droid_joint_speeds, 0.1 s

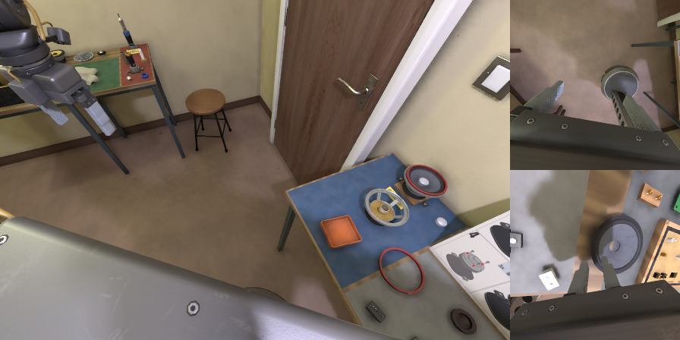R joints 34 95 -138 127 10 -51 -73, -28 -561 837, -14 -31 -94, -40 -85 34, 24. L joints -6 127 14 128 -70 32 141, 348 460 1209, 0 0 -100, 0 -100 0, 110. Torso joints 822. Camera 120 20 1509, 57 16 -81, 27 -96 0

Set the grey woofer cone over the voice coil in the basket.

[-0.31, -0.22, 0.19, -0.23, 0.09, 0.07, 0.13, 0.78, 0.00, -0.03, -0.02, 0.02, 0.00, -0.03, 0.00, 0.00, 0.011]
